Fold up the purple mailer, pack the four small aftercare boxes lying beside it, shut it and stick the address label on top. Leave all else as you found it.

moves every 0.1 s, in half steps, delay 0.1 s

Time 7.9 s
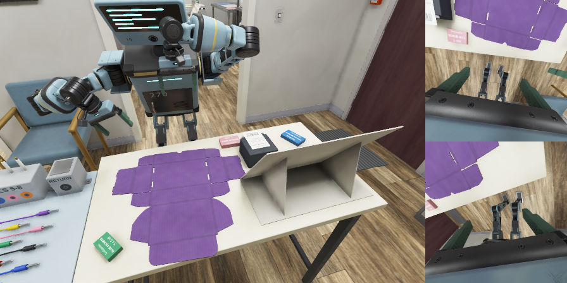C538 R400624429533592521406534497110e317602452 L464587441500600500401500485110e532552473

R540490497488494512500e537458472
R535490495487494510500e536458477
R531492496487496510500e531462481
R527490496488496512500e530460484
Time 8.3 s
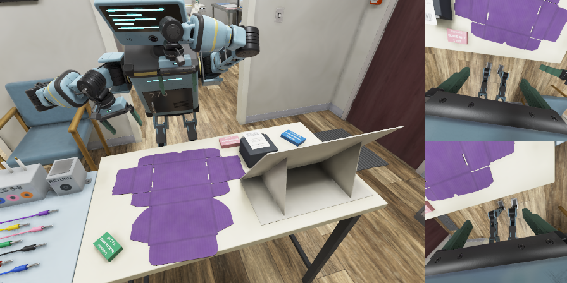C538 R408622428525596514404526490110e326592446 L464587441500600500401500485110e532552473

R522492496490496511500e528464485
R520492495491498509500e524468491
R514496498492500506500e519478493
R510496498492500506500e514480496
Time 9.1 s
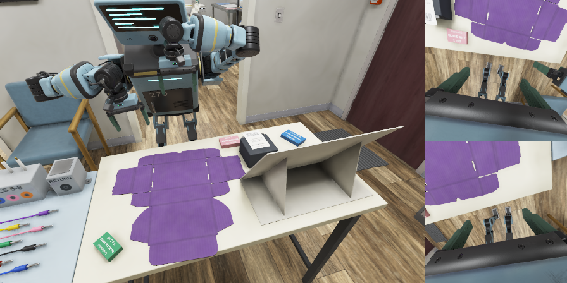C538 R416620427512599503402512485110e335581442 L464588441500600500401500485110e532552473

hold
hold
hold
R506514484500500500460 L526534486501500502460
R512528468498500501460 L553568471499500503460
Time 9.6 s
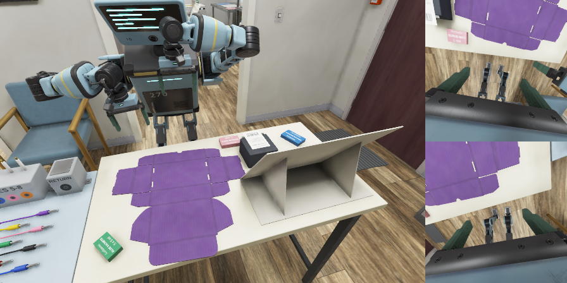C538 R416619427512599502402512485110e335580442 L464587441500600500401500485110e532552473

R515536462499500503460 L565584465500500504460
R514534463499500503463 L564582466500500504466e553552509
R512534464 L562580467499500503500e548546513
R512534464 L562580467499500503500
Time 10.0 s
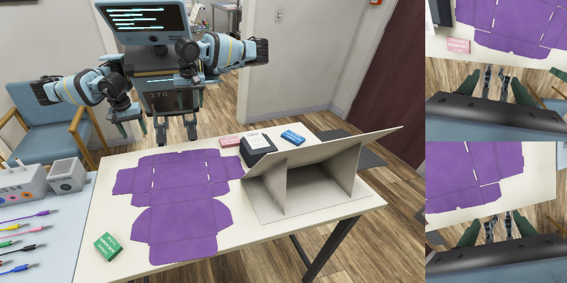C538 R418626420510599502402511484064e339584439 L476603434497600500401497485061e543563473

R512536468 L560578468499500503500
R510542473 L560582468499500503500
R506544480499500503500e513512494 L557582471499500503500
R505546487 L550584475500500504500
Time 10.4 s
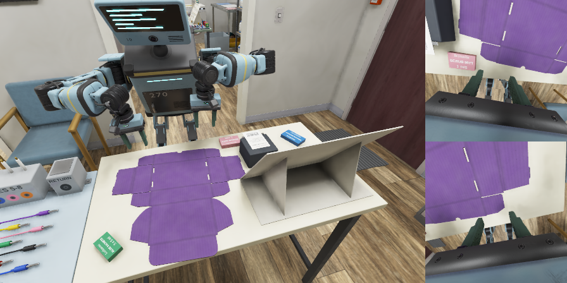C538 R421634413510599502402511485056e343588437 L490621426495600499401495485056e552574476

R501544493 L534586482
R499544498 L515586491499500503500e510534502
R498528501 L505556496e504520500
R500512500 L502526499
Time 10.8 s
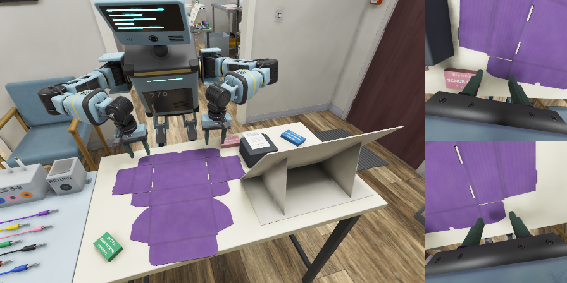C538 R421643411509600501402509484056e344592437 L497638423492600499401492485056e556584477

R500502500498500501500 L500508500
hold
R500500500
hold
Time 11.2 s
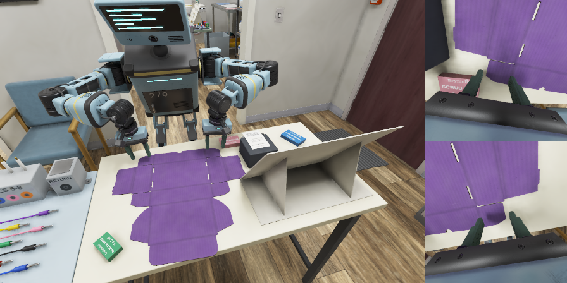C538 R421646411509600501402509484056e344593436 L498644422492600499401492485056e557585478

hold
R502522499 L500522500
R504542498501498502500 L500544500
R505540497 L497544499
R505526497 L497526499499500498500
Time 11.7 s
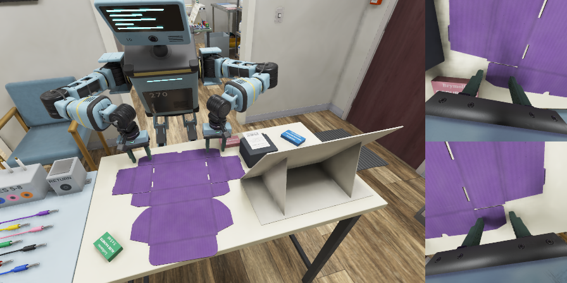C538 R422652411508600501402508483056e344595436 L498650422492600499401492485056e557588477

L497512499
hold
R504516500
hold
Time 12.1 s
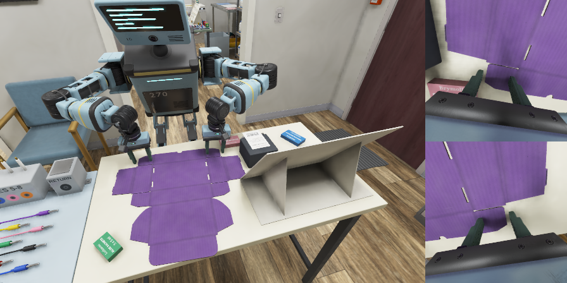C538 R422652411507600501402507484056e346596436 L497651422494600498401493486056e556589476

hold
R509512500 L493508499
R513508500 L488506499
R517506503 L483506497
